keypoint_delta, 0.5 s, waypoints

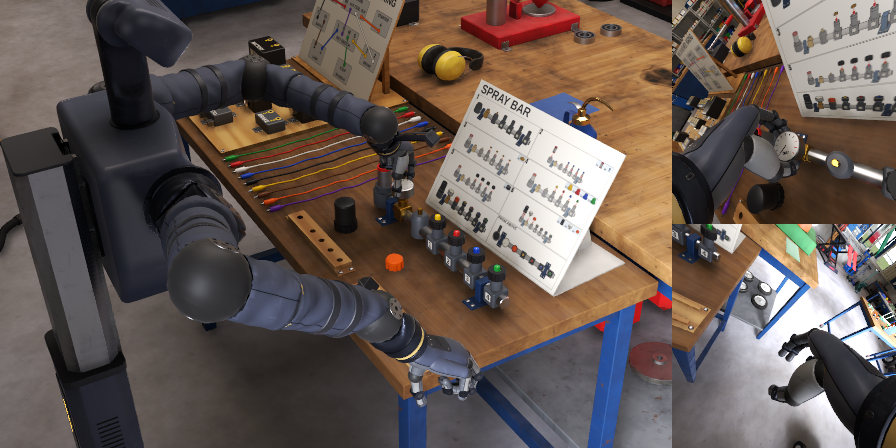R 112 1003 1042, 0 100 1, 96 -1 28, 48, tips 15 15 125, 24 78 125, 6 78 126, -10 40 66, -21 39 59. L 91 1024 1699, 0 100 0, -32 0 -95, 44, tips 15 -16 124, 24 -76 125, 6 -75 125, -10 -43 56, -22 -42 51. Base. Camera 1985, -3 55 84, 100 5 0

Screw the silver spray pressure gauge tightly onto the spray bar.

R501500500503500501495500499t500500500i500499500r500500500l500500500 L500500500486500523511500475t501484497i499509499m501508498r500500500l500500500
